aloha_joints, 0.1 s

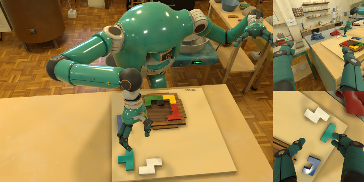R joints 106 83 -58 103 88 -90 118, 574 -298 88, 29 -3 -96, 29 -95 12, 72, tips 0 -45 145, 12 44 147, -12 44 147. L joints 14 53 61 137 -71 59 -116, 405 316 228, 75 -66 -7, -65 -72 -23, 126, tips 0 75 145, 12 -74 147, -12 -74 147. Torso joints 360. Base. Camera 950 -446 745, -65 25 -71, 37 93 0
[0.242, 0.933, 1.066, 2.383, -1.246, 1.032, -2.017, 1.00, 0.000, 0.075, 0.145, 0.012, -0.074, 0.147, -0.012, -0.074, 0.147, 1.855, 1.441, -1.018, 1.799, 1.528, -1.578, 2.065, 0.57, 0.000, -0.045, 0.145, 0.012, 0.044, 0.147, -0.012, 0.044, 0.147, 0.360, 0.000, 0.000, 0.000]

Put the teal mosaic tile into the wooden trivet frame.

[0.242, 0.932, 1.065, 2.383, -1.245, 1.032, -2.017, 1.00, 0.000, 0.075, 0.145, 0.012, -0.074, 0.147, -0.012, -0.074, 0.147, 1.863, 1.380, -1.033, 1.589, 1.585, -1.678, 2.223, 0.57, 0.000, -0.046, 0.145, 0.012, 0.044, 0.147, -0.012, 0.044, 0.147, 0.360, 0.000, 0.000, 0.000]
